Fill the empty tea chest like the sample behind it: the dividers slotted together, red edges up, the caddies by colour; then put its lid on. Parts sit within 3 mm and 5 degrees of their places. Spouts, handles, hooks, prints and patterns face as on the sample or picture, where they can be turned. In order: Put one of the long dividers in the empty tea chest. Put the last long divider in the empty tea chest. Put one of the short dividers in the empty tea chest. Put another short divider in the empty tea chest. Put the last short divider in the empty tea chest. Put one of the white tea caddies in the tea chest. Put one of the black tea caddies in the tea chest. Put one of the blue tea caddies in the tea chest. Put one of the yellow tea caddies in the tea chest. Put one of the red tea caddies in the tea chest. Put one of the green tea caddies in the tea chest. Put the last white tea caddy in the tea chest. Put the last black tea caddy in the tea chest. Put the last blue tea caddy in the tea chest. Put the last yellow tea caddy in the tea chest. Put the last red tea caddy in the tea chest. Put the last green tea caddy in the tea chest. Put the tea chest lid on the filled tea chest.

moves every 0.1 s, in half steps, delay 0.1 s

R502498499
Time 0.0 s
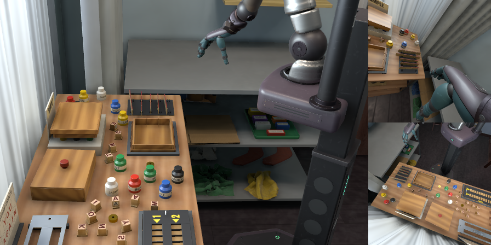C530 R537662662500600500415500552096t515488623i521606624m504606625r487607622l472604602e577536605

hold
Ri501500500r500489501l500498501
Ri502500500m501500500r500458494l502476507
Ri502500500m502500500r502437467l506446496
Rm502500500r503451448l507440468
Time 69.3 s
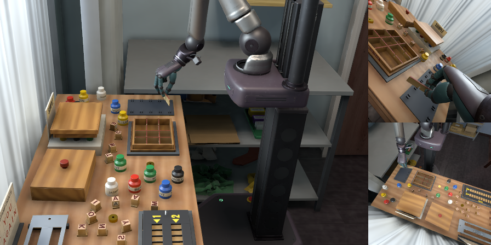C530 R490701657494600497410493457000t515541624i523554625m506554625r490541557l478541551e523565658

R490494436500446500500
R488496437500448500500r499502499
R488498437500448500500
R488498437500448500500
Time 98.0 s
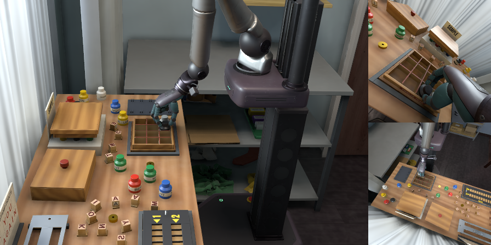C530 R493709612500600500401500487029t515524624i524568625m506568625r490541557l478541552e523571606

Rr500499506l501498505
R501496504m501500500l500499503
R501480504r500500504l500500503
R496464508r500500502l500500503
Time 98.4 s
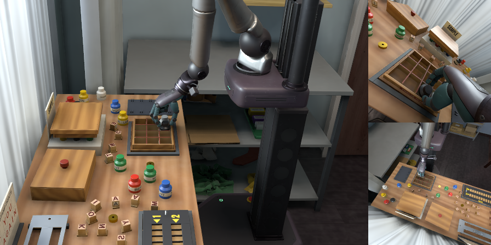C530 R493708612500600500401500487032t515523624i524570625m506570625r490540563l478540557e524570606

R471452528498506501500r500500502l501500502
R441450551498514501500r500500502
R411462575500520500500l501500501
R394476589500524500500
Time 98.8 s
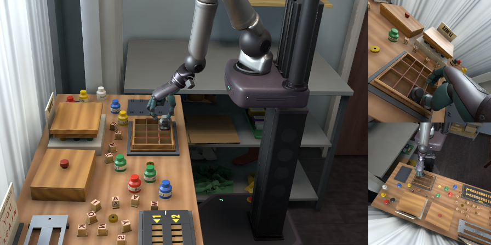C530 R487702617500600499400500492032t515523624i524570625m507570625r490540566l479540559e528564614

R386488597500526500500
R383494601500528500500
R383496601500528500500
R383496601500528500500
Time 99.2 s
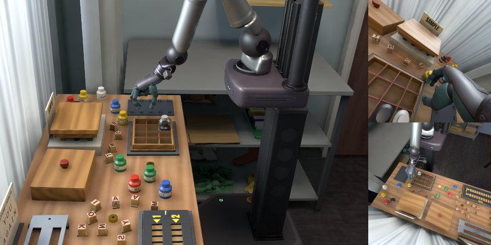C530 R469700631500600499400500506032t515523624i524570625m507570625r490540566l479539559e522565623

R383498601503526501500
R384498598503526501500
R393502591503524501500
R406506581500522500500
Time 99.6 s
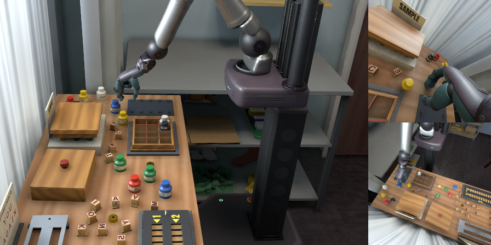C530 R451700646500600500402500520032t515523624i524570625m507570625r490540566l479539559e515569630

R433516559
R459524536500510500500
R483522518
R494514506501502502500
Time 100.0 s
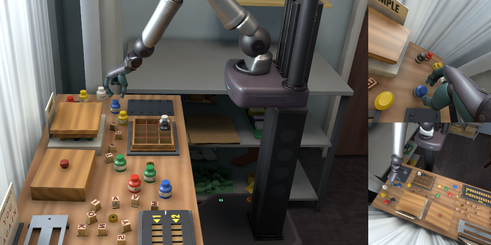C530 R442703653501600500404501526032t515523624i524570625m507570625r490540566l479539559e509574634

hold
hold
hold
R502506499
R501512497
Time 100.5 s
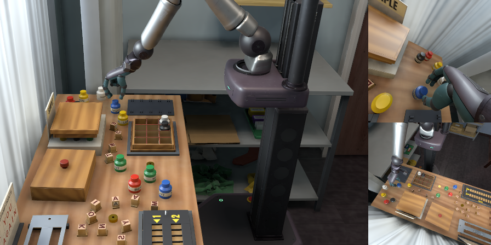C530 R441704654500600500404500526032t515523624i524570625m507570625r490540566l479539559e508575634

R499522498
R500526500
R501528502
R503524501
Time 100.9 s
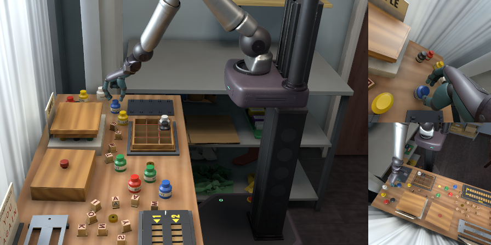C530 R441707653500600500404500526032t515523624i524570625m507570625r490540566l479539559e506578633

hold
hold
hold
hold
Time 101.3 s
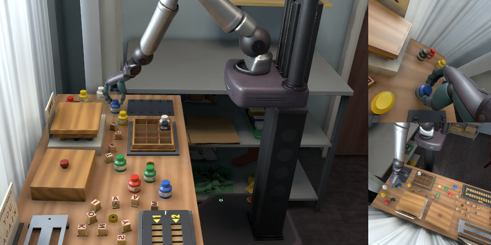C530 R441710653500600500404500526032t515523624i524570625m507570625r490540566l479539559e505579633

Rt500504500i500495500m500495500
hold
Rt500504500i500495500m500495500
Rt500503500i500495500m500495500
Rt500503500i500495500m500495500
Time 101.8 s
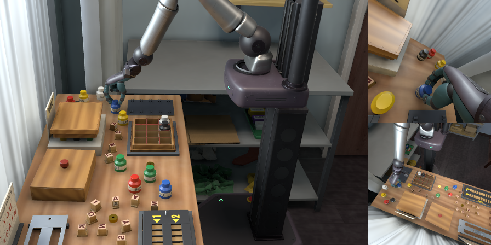C530 R441710653500600500404500526022t515527624i524565625m507565625r490540566l479539559e505580633

Rt500499500i500495500m499500500
Rt500503499i500499499m500499499
Rt501510498i499497499m500496498r500500498l500500499
Rt502517496i499495498m500493497r500500497l500500497
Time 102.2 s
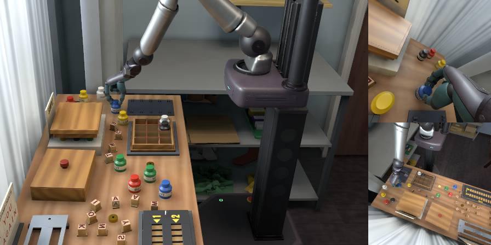C530 R441710653500600500404500526020t515527624i524562625m506563625r490540566l479539559e505579633

Rt501512497m499494498
Rt501511497i499493498m499493498r500500497l501500497
Rt501511497r500500497
R501496502t501512497l501501498
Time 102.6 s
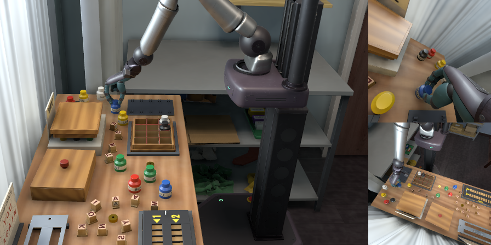C530 R441710653500600500404500526018t515529624i524562625m506562625r490540562l479540556e505579633

R503482501r500500497l500500498
R504462499500498500500t501513496l500500498
R510434493500488500500r500501497l500500498
R522414483500476500500t501514496i499493498m500493497l500501498
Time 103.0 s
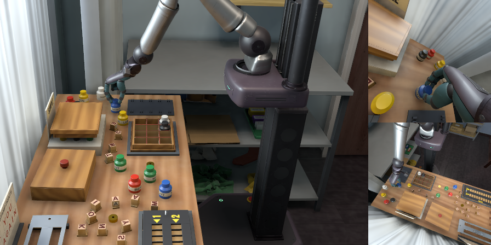C530 R441707653500600500403500526018t515529624i524562625m506562625r490540559l479540553e508576634

R536410468500462500500
R552420452500454500500r500501499l500501499
R564440437500450500500t501515496i499492498m500492497l500501499
R572458429500450500500t501516495i499492497r499501499
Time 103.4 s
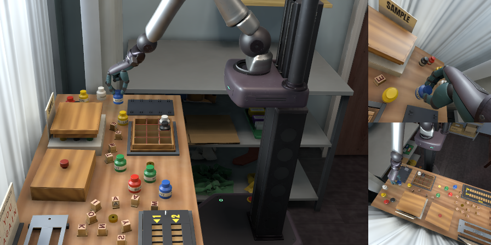C530 R447695648500600500400500508018t515529624i524562625m506562625r490541557l478541551e519565644

R576474423500448500500r499501499
R578484422500448500500
R580492422500448500500
R580496422498448501500
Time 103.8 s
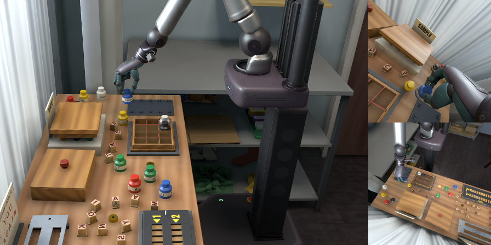C530 R458690637500600501402500481018t515529624i524561625m506562625r490542556l478542551e527561650

R581498419498448501500e524492528
R581500419497448499500e519494526
R581500419499450498500e515496520
R581500419499450498500e512498524
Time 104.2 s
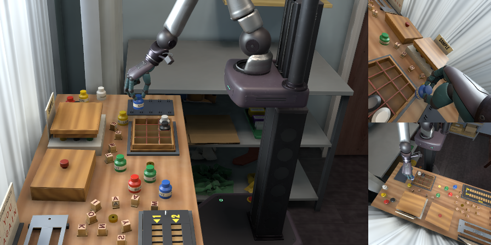C530 R470690625500600500411500455018t515529624i524561625m506562625r490542556l478542551e531560654

R580500422500450500500
R582500421498448501500
R582500421498448501500
R580504422498450501500
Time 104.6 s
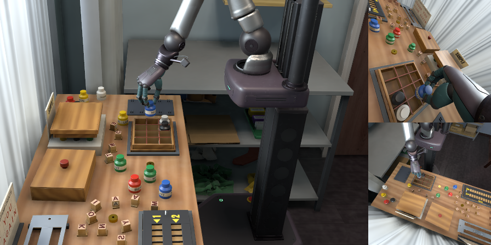C530 R482690612500600501426500433018t515529624i524561625m506562625r490542556l478542551e532560657

R570522431500452500500
R559542441499458498500
R542550461499470498500
R524548478499482498500
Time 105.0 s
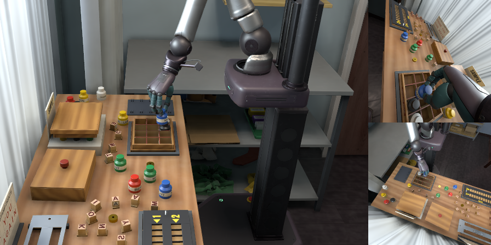C530 R492694602500600500445500417018t515529624i524561625m506562625r490542556l478542551e526562655

R512532492
hold
hold
hold
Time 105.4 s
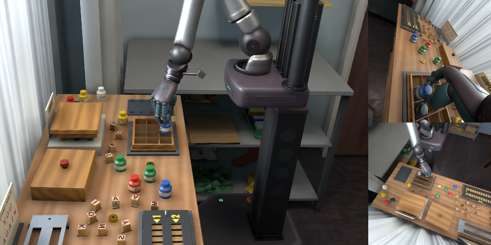C530 R494699600500600500449500414018t515529624i524561625m506562625r490542556l478542551e522565652

hold
R503502501499496504500
R503506501499492509500
R503512503499492511500
R503518503
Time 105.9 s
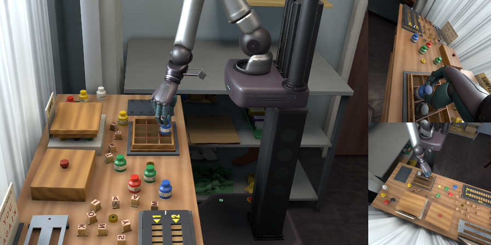C530 R494699600498600500451499413018t515529624i524561625m506562625r490542556l478542551e521565651

R503524501
R503530501
R501534502
R501536502
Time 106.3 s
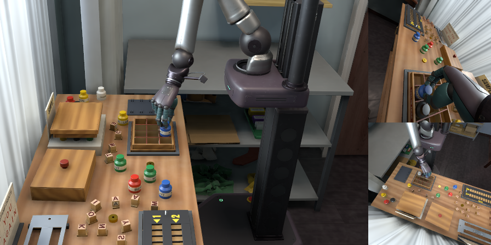C530 R494703600495600500453498412018t515529624i524561625m506562625r490542556l478542551e516568648

R503530501
R503522501
R503514501
hold
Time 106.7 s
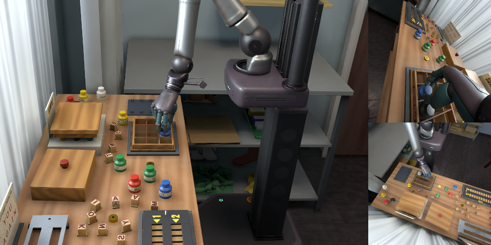C530 R494708600495600500453498412018t515529624i524561625m506562625r490542556l478542551e512572646

hold
Ri498492498m500491496r500501500
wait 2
Rt501508498i499496499m500495498
Rt500501500i501500500m499500500r500499500
Rt500498500i500502500m500502500
Rt500496500i500504500m500504500
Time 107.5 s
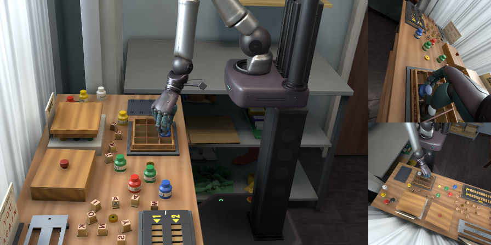C530 R494709600495600500453498412020t515527624i524563626m506563625r490542556l478542551e512572646

Rt500494500i500508500m500507500r500499502l500499501
Ri500507500m500507500r500500504l501497503
Rt500499500i500504500m500504500r500499503l501498505
Rm500501500r500499506
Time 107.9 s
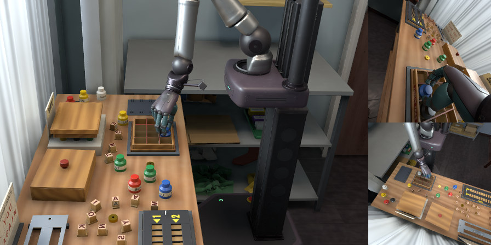C530 R494709600495600500453498412033t515522624i524570625m506571625r490541560l479539554e512572646

R503490501l500500502
R501474502r500499505l500500502
R485458513500506500500r500500502
R456450533499518498500r500500502l500500502
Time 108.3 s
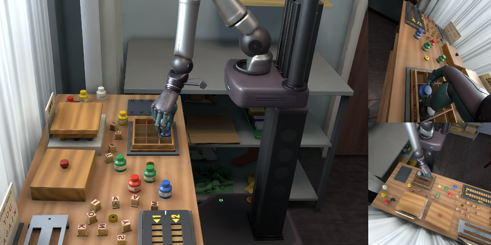C530 R494706600495600500452498412032t515523624i524570625m506571625r490540565l478539557e514570647

R427454555499530496500
R401468572499538496500l501500502
R388482582499542496500
R383492586499544498500
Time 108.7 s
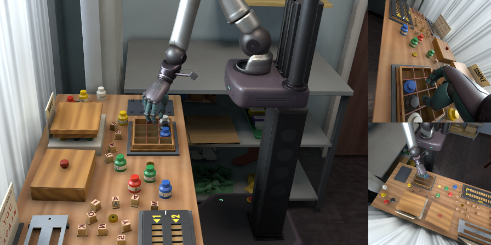C530 R481700609497600500438498421032t515523624i524570625m506571625r490540566l479539559e519568657

R381496587499546498500
R381496587499546498500
R386500583499544498500
R397504577499540498500
